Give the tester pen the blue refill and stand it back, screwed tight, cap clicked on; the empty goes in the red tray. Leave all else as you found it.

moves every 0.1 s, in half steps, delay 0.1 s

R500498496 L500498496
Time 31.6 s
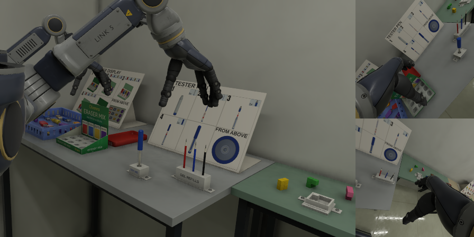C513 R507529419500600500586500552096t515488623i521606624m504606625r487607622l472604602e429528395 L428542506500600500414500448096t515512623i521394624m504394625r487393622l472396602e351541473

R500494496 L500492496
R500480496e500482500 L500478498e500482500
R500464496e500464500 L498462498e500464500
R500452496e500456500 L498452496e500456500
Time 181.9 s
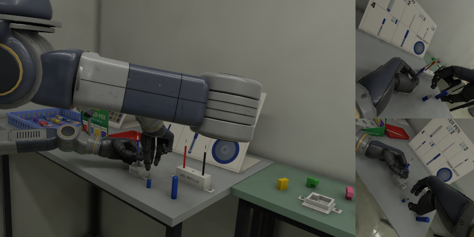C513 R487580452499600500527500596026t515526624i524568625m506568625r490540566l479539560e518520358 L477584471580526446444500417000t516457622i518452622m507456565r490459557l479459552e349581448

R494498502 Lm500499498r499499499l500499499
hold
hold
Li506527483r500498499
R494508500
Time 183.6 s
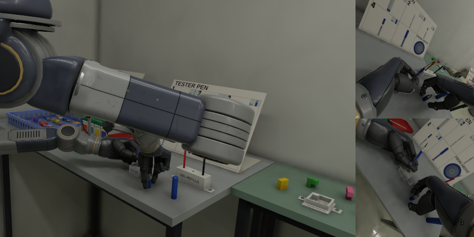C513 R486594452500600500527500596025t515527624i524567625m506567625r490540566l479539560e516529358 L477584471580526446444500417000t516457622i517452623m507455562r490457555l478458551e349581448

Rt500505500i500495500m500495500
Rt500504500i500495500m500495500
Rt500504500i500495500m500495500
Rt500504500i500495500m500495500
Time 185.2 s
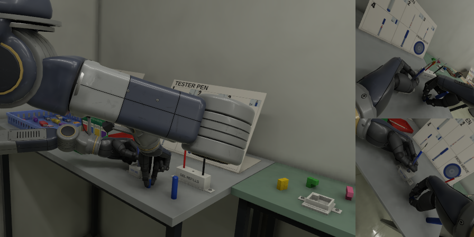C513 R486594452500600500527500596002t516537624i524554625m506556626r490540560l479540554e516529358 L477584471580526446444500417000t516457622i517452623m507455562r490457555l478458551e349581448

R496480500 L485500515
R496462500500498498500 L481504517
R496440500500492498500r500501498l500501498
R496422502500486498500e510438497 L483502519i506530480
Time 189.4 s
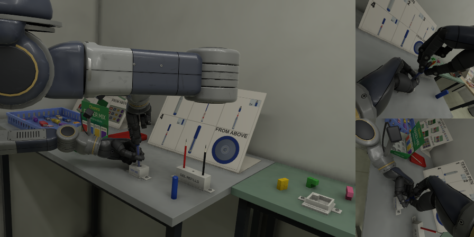C513 R474570473517598505475499597001t516538624i524553625m505555625r490543556l478542551e514511380 L477585471580526445443500418000t517457622i518451623m507455562r490457555l478458551e349581448

R494498502
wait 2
R494498502t498517493 Li505529481
Lt503470481i505528481
Lt503471482i506527481
Lt503472482
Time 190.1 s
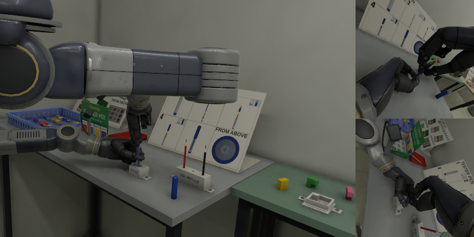C513 R474570473517598505475499597001t517538624i524553625m506555626r490543556l478542551e514511380 L477585471580526445443500418000t517457622i518452623m507455562r490457555l478458551e349581448

Rt498514495i499495498m500492496 Li506526482
Rt499506498i500498499m500497498 Li506526483
Rt500499500i500501500m500501500 Lt503472484
Rt500498500i500502500m500502500 Li506526483
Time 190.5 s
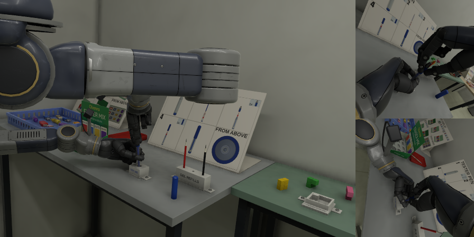C513 R474570473517598505475499597003t517537624i524554625m506555626r490543556l478542551e514511380 L477585471579526445443500418000t518456621i518452622m507455562r490457555l478458551e349581448

Rt500498500i500503500m500503500 Li506527483
Rt500497500i500504500m500504500 Lt503471484
R496500500t499494500i500507500m500507500r500498503l501498502
Rr500497504l500499503
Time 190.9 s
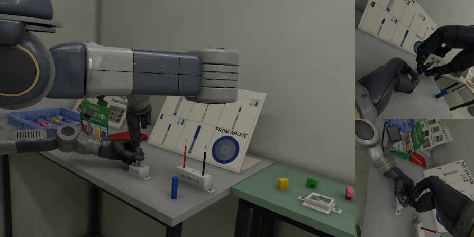C513 R474570473517598505475499597009t517534625i524557625m506558626r490543556l478542551e514511380 L477585471579526445443500418000t518457621i518452622m507455562r490457555l478458551e349581448

Rt499498500i500504500m500503500r500498506l501498506
Rl500500504
Rt499501500l500500502
R496498502496500506500r500500502l500500502
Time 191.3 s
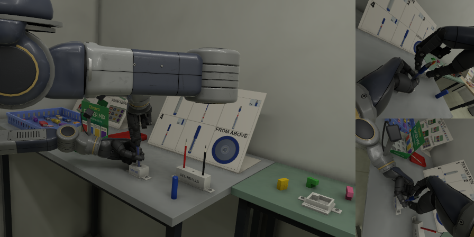C513 R474570473517598505475499597019t516529625i524563625m506564626r490540562l478540556e514511380 L477585471580526445443500418000t517457621i518452622m507455562r490457555l478458551e349581448

R496498502491498515500t499502500i500499501m500498500r500500504l501499503
R498498500489476511500t500505499i499499500m500497499r500500503l501499502
R498498500490446505500t500501500i500499500m500499500
R496500502492428500500l500500501
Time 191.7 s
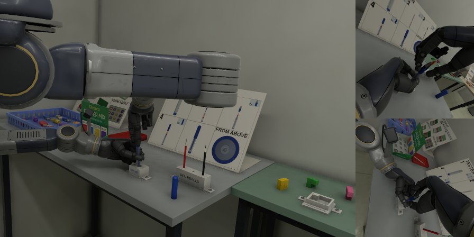C513 R474570473509600501463503593014t515533624i523562626m506562625r490540566l479539559e514515380 L477585471580526445443500418000t517457621i518451622m507455562r490457555l478458551e349581448

R494500504494418500500t500499500
R494500502492412498500e477526547
R496498502492410498500
R496498502492408498500
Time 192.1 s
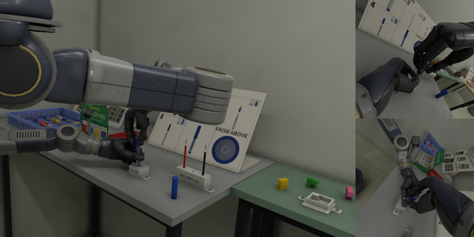C513 R474570473509600500416507554015t515532624i524562625m506562626r490540566l479539560e509521389 L477585471579526445443500418000t517457621i518452622m507455562r490457555l478458551e349581447

R494500502492408498500e449492583
R494498502492418500500
R494496502496454500500
R496498502498486498500
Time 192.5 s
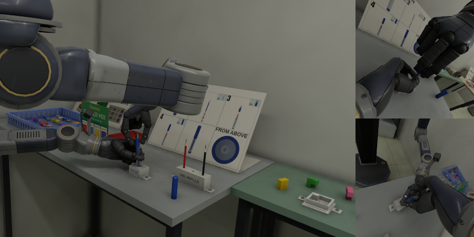C513 R474570473507600501400507495015t515532624i524562625m506562626r490540566l479539560e500519403 L477585471580526445443500418000t517457621i518451622m507455562r490457555l478458551e349581448

R498500500500498498500
R496500500
Rt500504500i500495500m500494500
R496500502
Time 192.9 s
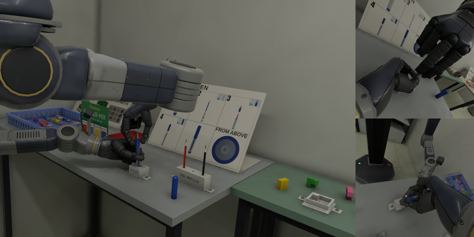C513 R474570473508600501401508492015t515532624i524562625m506562626r490540566l479539560e500519404 L477585471580526445443500418000t517457621i518451622m507455562r490457555l478458551e349581448

R498500502498502500500t500504500i500494500m500494499
Rt500504500i500494500m500494499
Rt499500500i500494500m500499500
R496500502500502498500t500503499i499497499m500498499
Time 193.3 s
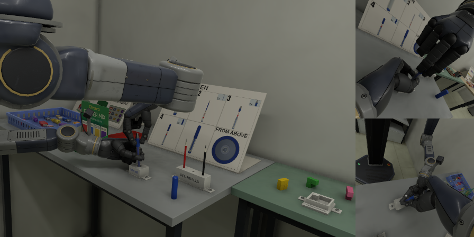C513 R474570473507600500401507493005t515536625i525555626m506556626r490540566l479539560e500519404 L477585471580526445443500418000t517457621i518451622m507455562r490457555l478458551e349581448

R496500502500516498500t501510496i498496497m500495497r500500498l500500498
R496500500504556498500t502515495i498495497m499493496r500500497l501500497e539506450
R496500500508590498500t501511496r500500497
R496498498510602499500r500500497l501501497e555502411
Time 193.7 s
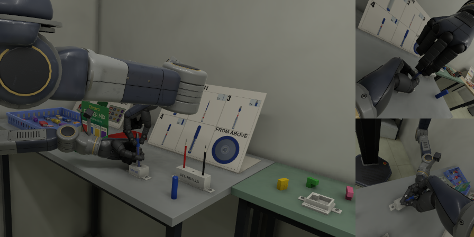C513 R474571473509600499403509521002t515538624i524555625m506555625r490540564l479539558e507520394 L477585471579526445443500418000t517456621i518451622m507455562r490457555l478458551e349581447

R494498500510602499500t501512496i498493497r500500497
R492498500508592500500t502513496i498492497m500493497r500500497l500500498e529474444
R494498502508582500500t502514495r500500497l500500498e518460465
R494498502506578500500i498492497m500492497l500500498
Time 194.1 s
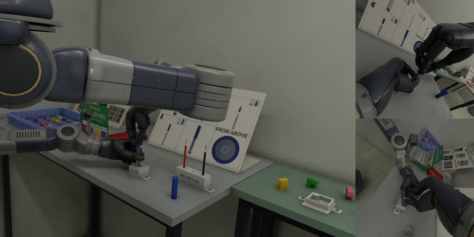C513 R474571473508600499441506580002t515538624i524555625m505555625r490540560l479540555e513515381 L477585471580526445443500418000t518456621i518451622m507455562r490457555l478458551e349581448

R494498500506576500500r500501497l500501498e504474494
R494500500506574500500
R494500502506578500500
R494498502506582500500i498491497r500501499l500501498
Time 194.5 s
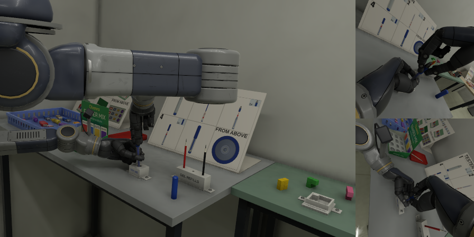C513 R474571473508600499493501600001t515538624i524555625m506555625r490541557l478541552e513510382 L477585471579526445443500418000t518456621i518451622m507455562r490457555l478458551e349582448

R494498502506586500500e477494551
R494498504508596500500
R494498504508604498500r499501499e449506585
R494498504508608498500
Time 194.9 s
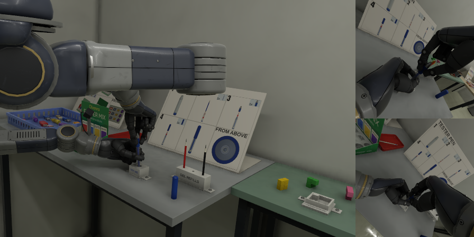C513 R474571473507600500558496582001t515538624i525554625m506554625r490542556l478542551e506510397 L477585471580526445443500418000t518456621i518451622m507455562r490457555l478458551e349581448

R494498504508610498500e431518584
R494498502508610500500e428514576
R494500502506608500500e424490567
R496500502506608500500e422464561
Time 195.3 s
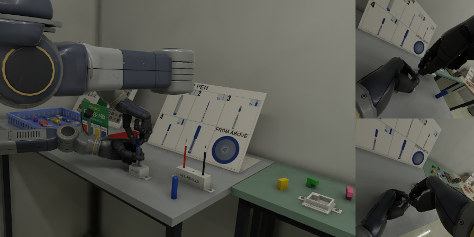C513 R474571473507600500599493514001t515538624i525554625m506554625r490542556l478542551e491512413 L477585471580526445443500418000t518456621i518451622m507455562r490457555l478458551e349581448

R496500502506610498500e419460553
R496498502506610498500e419470545
R496498502508604500500t501513496i498494498m500495498e430486534
R496498502506566500500t500505499i499498499m500498499
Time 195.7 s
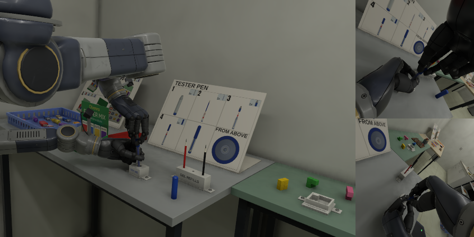C513 R474571473508600499577493437001t515538624i525553625m506554625r490542556l478542551e474505423 L477585471579526445443500418000t518456621i518451622m507455562r490457555l478458551e349581448

Rt500499500i500501500m500501500
Rt501498500i500502500m500501500
R496498500500496500500t501497500i500503500m500503500
Rt501496500i500504500m500504500
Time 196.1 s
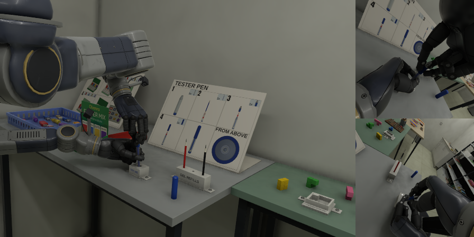C513 R474571473507600499564495423005t515535624i525555625m506556626r490542556l478542551e473506424 L477585471580526445443500418000t518456621i518451622m507455562r490457555l478458551e349581448

Rt500496500i500507500m500506500r500498503l500499501
R494500502t500498500i499505500r500498506l501498505
Rm501502500r500499505l500499504
R494500500500496500500r500500503l501499506
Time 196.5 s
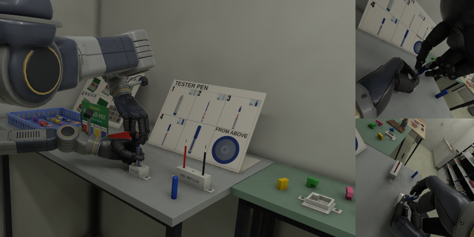C513 R474571474507600499565495424015t515531624i524562625m506562626r490540560l478540554e473506424 L477585471580526445443500418000t518456621i518451622m507455562r490457555l478458551e349581448

R494498500498460498500r500500502
R494498500496418498500r500500502l501499504e537460478
R494500498492396498500r500500502
R494498498490392499500r500500502
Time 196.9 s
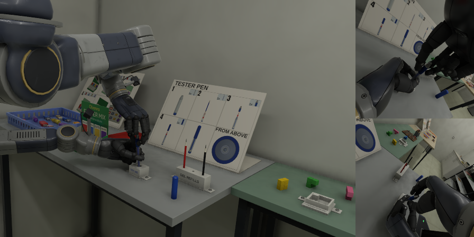C513 R474571474508600501585494447015t515531624i524562625m507562626r490541563l479539558e477502421 L477585471579526445443500418000t518456621i518451622m507455562r490457555l478458551e349581448

R494498500490394501500r500500502e555454453
R494500500492394500500
R494500498492392500500r500500501e560462436
R494498498490392501500
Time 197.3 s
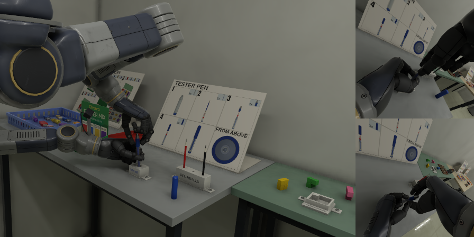C513 R474571473508600500593493536015t515531624i524562625m507562626r490540565l479539560e492490407 L477585471579526445443500418000t518456621i518451622m507455562r490457555l478458551e349581448

R496498498490394499500e561476422
R496500500492396500500e555482421
R496498502492406500500
R496498502494420500500e527488448
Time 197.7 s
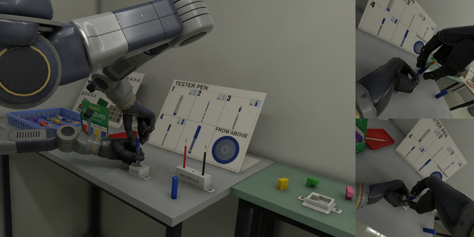C513 R474571472509600499539497592015t515531624i524562625m507562626r490540566l479539560e503486392 L477585471580526445443500418000t518456621i518452622m507455562r490457555l478458551e349581448

R496500502494428502500
R496498502494434502500
R496498504496440502500
R498498504496442500500
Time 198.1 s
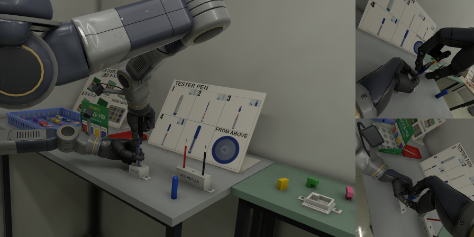C513 R474571472508600499487502599015t515531624i524562625m507562626r490540566l479539560e508488384 L477585471580526445443500418000t518456621i518452622m507455562r490457555l478458551e349581448

R496498504496440498500e535594478
R494498504494434498500e527626490
R496500502494428500500e510632503
R498500502492420500500e489614525
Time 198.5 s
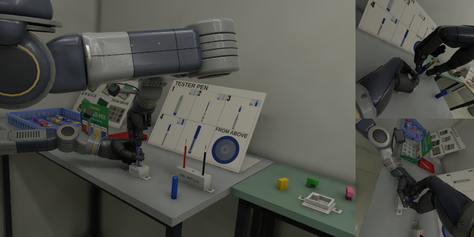C513 R474570473508600500444505582015t515531624i524562625m507562626r490540566l479539560e513511382 L477585471579526445443500418000t518456621i518452622m507455562r490457555l478458551e349581448

R496500502492406498500
R494500502490394499500
R494500504490392499500
R494498502492408498500t500505500i500495500m500494500
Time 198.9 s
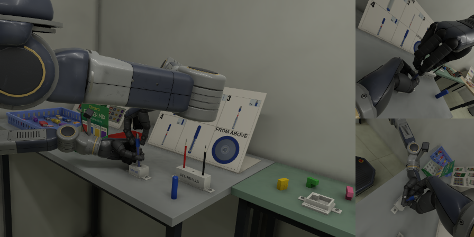C513 R474571473508600500403508525015t515531624i524562625m507562626r490540566l479539560e504521398 L477585471580526445443500418000t518456621i518452622m507455562r490457555l478458551e349581448

R494496502496450498500e463486548
Ri500495500m500494500
Rt500499500i500495500m500494500
R496500500500502498500i500495500m500499499
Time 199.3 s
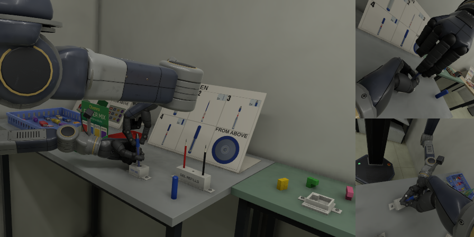C513 R474571473508600500401508493007t515535625i524557626m507556626r490540566l479539560e500519404 L477585471579526445443500418000t518456621i518452622m507455562r490457555l478458551e349581448

Ri500494500
R498500502502520498500t500507499i499497499m499495498
R496500500504560498500t501513496i498495497m499491497r500500497l500500498e541506445
R496500500508592500500t502517494i498493496m499490496l501500497
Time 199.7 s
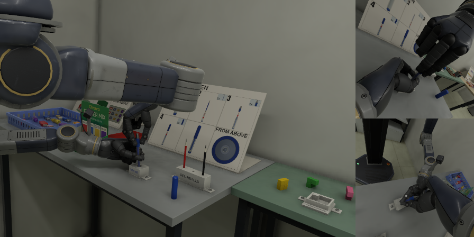C513 R474571473509600500400509505004t515535624i524554626m506555626r490540566l479539560e504520398 L477585471579526445443500418000t518456621i518451622m507455562r490457555l478458551e349581448

R496498500510604499500t502517494i498492496m499491495r500500497e553502411
R496498500510602499500m500490495r500500497l501501497
R494498500508592500500t501514495m500490495e529474442
R492498500508582500500i498491496r500500497l500500498
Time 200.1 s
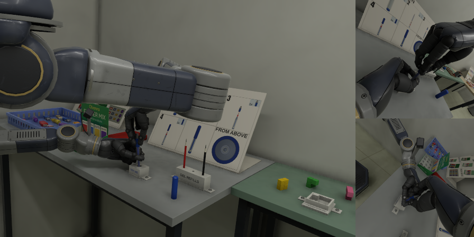C513 R474571473509600500430506571002t516537624i524555625m506554626r490540561l479539556e513517383 L477585471579526445443500418000t518456621i518452622m507455562r490457555l478458551e349581448

R492498498508578500500t500514495r500501497l500500498
R492498498506576502500
R492498498506576502500r500501497l500501498
R492498500506578500500
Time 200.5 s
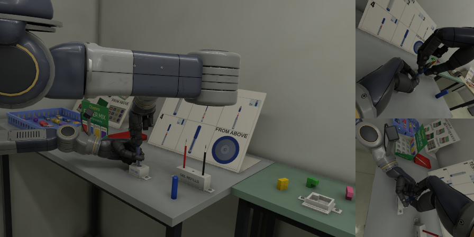C513 R474571473508600500481502598002t516537624i525554625m506554626r490541558l479540553e514510381 L477585471579526445443500418000t518456621i518452622m507455562r490457555l478458551e349581448

R490498501506582498500
R490498501508588500500t499514495i497492497r500501499l500501499
R492498502508596500500e462508572
R492498502508604500500e447508585
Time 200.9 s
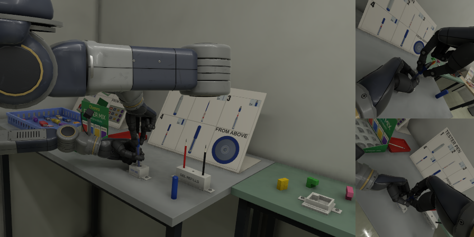C513 R474571473507600500543497590002t516537624i524555625m506554626r490542556l478541552e508510392 L477585471579526445443500418000t518456621i518452622m507455562r490457555l478458551e349581448

R492498502510608497500e439510590
R492496502510610497500e431518584
R492498504508610500500e428520574
R492498502508608500500e426494569
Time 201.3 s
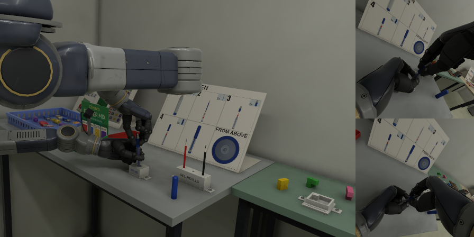C513 R474571473508600500595493531002t516537624i524555625m506553625r490542556l478541551e494514410 L477585471580526445443500418000t518456621i518452622m507455562r490457555l478458551e349581448

R492498502508608498500e420462561
R494498502508610498500e419456553
R494498502508608500500e424466541
R494496504508600500500t499511496i499494498m499493496r500501500e432490534
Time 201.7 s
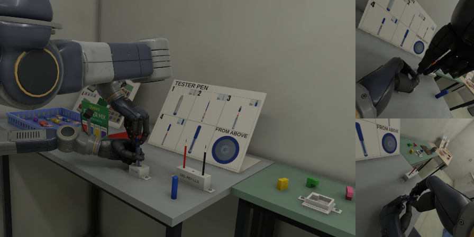C513 R474571473508600500587493452002t516537624i524555625m506553625r490542556l478541551e478506421 L477585471579526445443500418000t518456621i518452622m507455562r490457555l478458551e349581448

R494496504506560500500t500504499i500498499m500498499
Rt500499500i500501500m500501500r500499500
Rt500497500i499502500m500502500r500499500
Rt500496500i500503500m500502500
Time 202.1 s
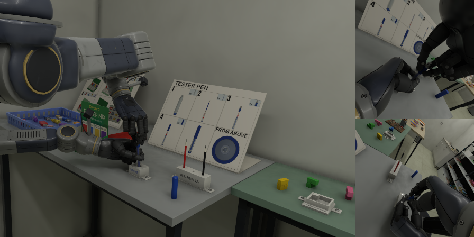C513 R474571473508600500564495423005t516536624i524556626m506555626r490542556l478541551e473506423 L477585471579526445443500418000t518456621i518452622m507455562r490457555l478458551e349581448

Rt500496500i500504500m500503500
Rt500498500m500503499
Rm500503499
hold
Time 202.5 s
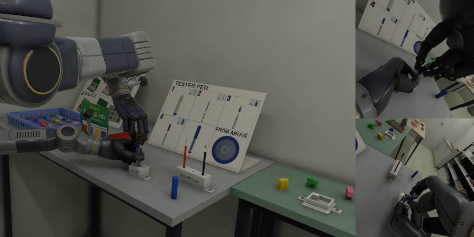C513 R473571474508600500564495424012t516532624i524560626m506559625r490542556l478541551e473506424 L477585471579526445443500418000t518456621i518452622m507455562r490457555l478458551e349581448

R496498500500492498500i500501500
R496498500496454498500m500502500r500498503l500499504
R494498498492414498500r500499506l500499503e537462478
R494500498492396498500r500499505l501497504
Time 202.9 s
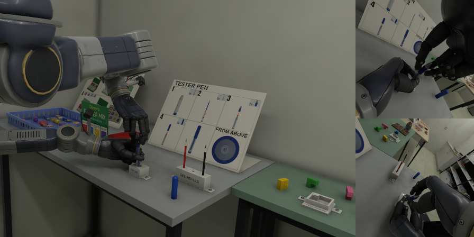C513 R474571474508600501575494434013t516532624i524561626m506560625r490541557l478541552e475505422 L477585471579526445443500418000t518456621i518452622m507455562r490457555l478458551e349581448

R496500498492392498500l501499504e552452461
R494498498490392499500r500500502l501499504
R494498498490394499500r500500502e557456444
R494500500490394501500r500500502
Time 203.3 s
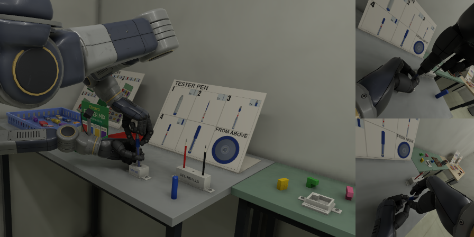C513 R474571473509600501598491519014t516532624i524561626m506562625r490540563l479539558e489492411 L477585471579526445443500418000t518456621i518452622m507455562r490457555l478458551e349581448

R494500500490394501500r500500502l500500501e564470426
R494498500490392501500r500500502
R496498500490396501500e557484418
R496498500494410500500
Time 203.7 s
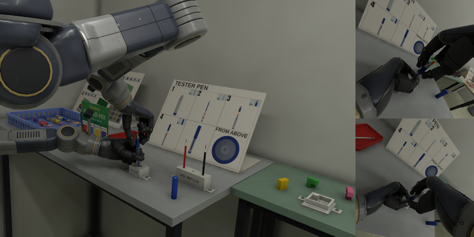C513 R474571473508600500554496584014t516532624i524561626m506562625r491540565l479539559e502487394 L477585471579526445443500418000t518456621i518452622m507455562r490457555l478458551e349581448

R496498500494422500500e523484451
R496500502494430500500
R496498504494438500500e516502471
R496498504494442502500
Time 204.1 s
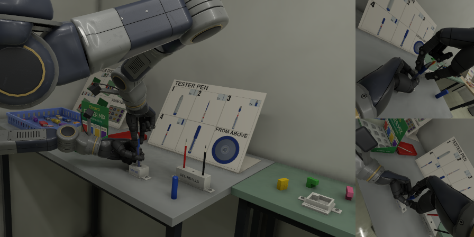C513 R474571472509600500498500600014t516532624i524561626m506562625r490540566l479539559e506485386 L477585471579526445443500418000t518456621i518452622m507455562r490457555l478458551e349581448

R498498504496444500500
R496498504496442500500e537596478
R494498502494434500500e531628486
R496500502494426498500e512634501 Le496500500
